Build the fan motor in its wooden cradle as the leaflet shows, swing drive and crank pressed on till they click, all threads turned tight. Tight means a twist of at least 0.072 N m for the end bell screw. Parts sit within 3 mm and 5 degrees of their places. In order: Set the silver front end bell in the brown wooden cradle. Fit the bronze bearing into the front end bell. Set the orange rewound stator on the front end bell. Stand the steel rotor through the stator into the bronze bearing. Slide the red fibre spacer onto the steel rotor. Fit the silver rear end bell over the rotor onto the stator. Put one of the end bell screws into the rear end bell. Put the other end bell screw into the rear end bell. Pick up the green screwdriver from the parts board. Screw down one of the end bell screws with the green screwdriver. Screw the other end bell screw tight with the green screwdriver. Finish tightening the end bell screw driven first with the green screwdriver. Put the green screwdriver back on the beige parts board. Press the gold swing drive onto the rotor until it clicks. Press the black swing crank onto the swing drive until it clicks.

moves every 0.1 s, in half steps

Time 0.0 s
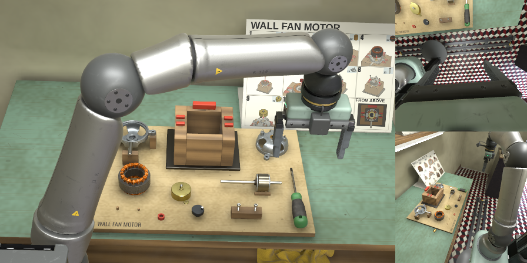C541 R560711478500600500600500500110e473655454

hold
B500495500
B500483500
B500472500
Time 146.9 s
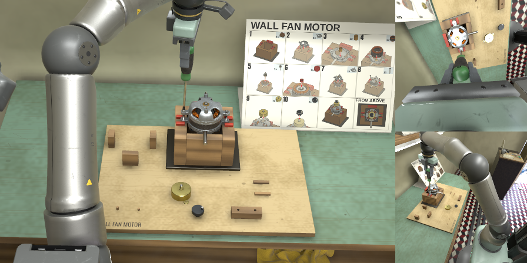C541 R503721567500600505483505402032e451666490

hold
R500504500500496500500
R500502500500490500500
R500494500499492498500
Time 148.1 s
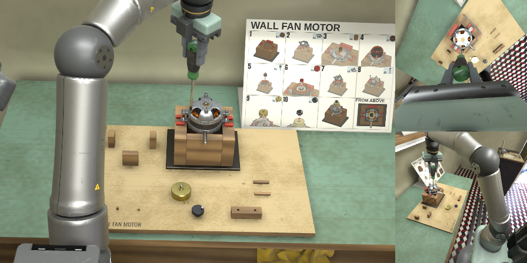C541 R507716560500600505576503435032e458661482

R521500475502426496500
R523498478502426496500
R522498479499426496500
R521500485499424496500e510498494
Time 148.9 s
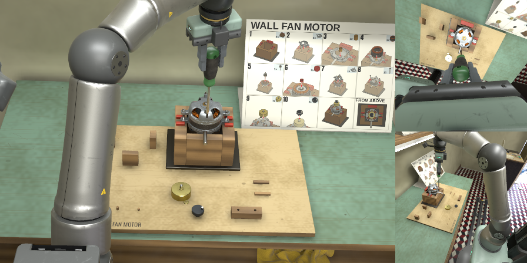C541 R517716554500600505590498543032e465659477

R521500506500426497500
R522500510500426497500
R521498516502426496500
R521498519500424494500
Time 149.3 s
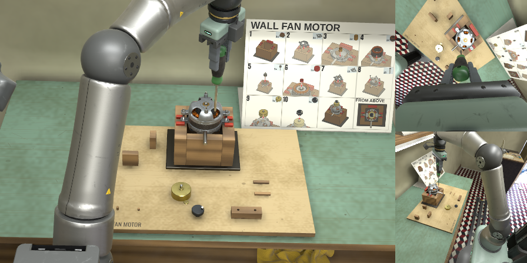C541 R522716557500600505552496585032e470661479

R521498522500424494500
R521500524500426497500
R522500529500426497500
R522502529502428496500
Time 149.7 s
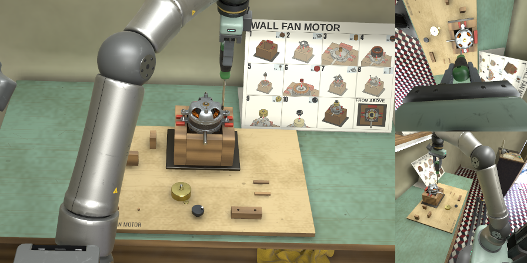C541 R527716563500600505497495600032e476665484

R518502527502434496500
R512506521500452497500e514520522
R509512514499468498500e507514518
R504512507500482500500
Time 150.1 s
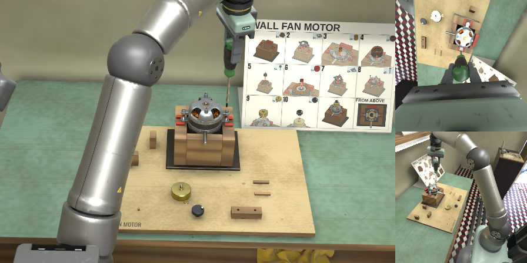C541 R529718567500600505464495593032e479669489

R504508505502492499500
R501504502
R500500500500498500500
hold
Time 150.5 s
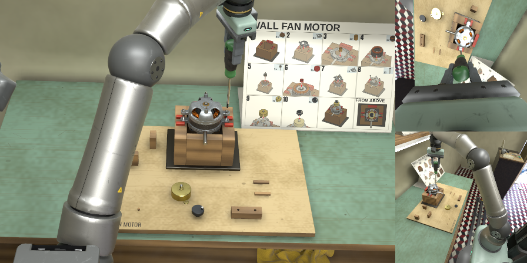C541 R530718567500600505462495592032e480669489

hold
R499506498500460497500
R499512498500426497500
R500514500500448497500
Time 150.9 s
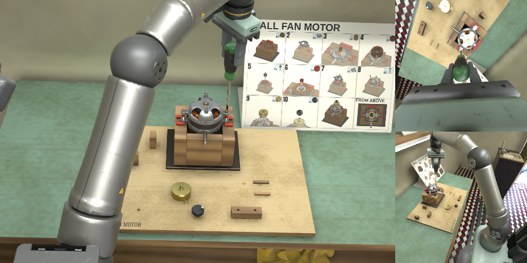C541 R529720567500600505434496575032e481668488

R500514500
R498510501500502500500
R500508500498510501500
R500508500498510501500
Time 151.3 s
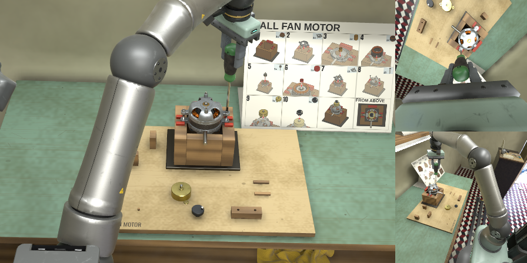C541 R529721567500600505434496575032e481668488

R500508500
hold
hold
R500508500500546503500
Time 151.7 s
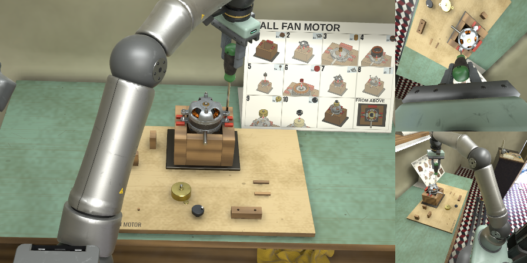C541 R529721567500600505435496576032e481668488

R501508502500592506500
R501508502498608507500
R501508502498610507500
R500508500500612506500e480504514
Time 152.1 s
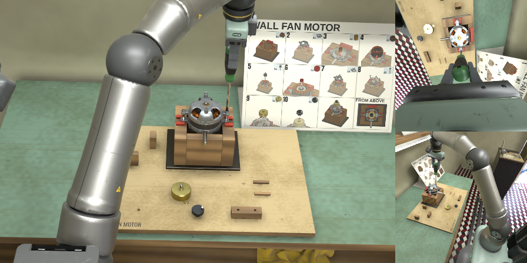C541 R530721567499600506515495599032e479669490

R498508501500612506500
R498508501498610504500
R501508502498610507500
R501508502498612507500
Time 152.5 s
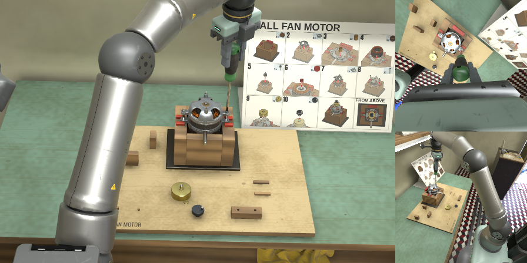C541 R530721567500600506577497564032e475670492

R500508500500612506500
R500508500500612506500
R500508500498610507500e481510518
R500508503498602507500
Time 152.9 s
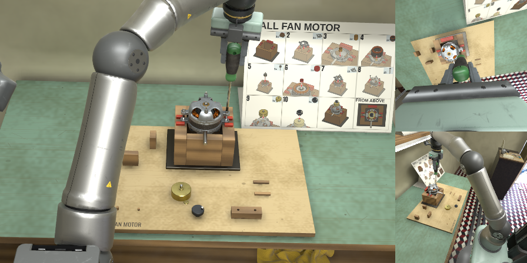C541 R530721567499600506598502478032e472671495

R498508501498592504500
R500508500498580504500
R500508500498568504500
R500508500500556503500
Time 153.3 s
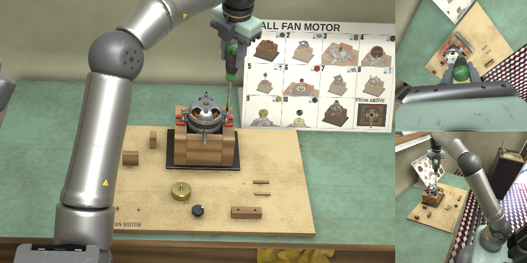C541 R529721567500600506572504431032e470672497

R500508500500542503500
R501508502498524501500
R500508503498512501500
R500508500
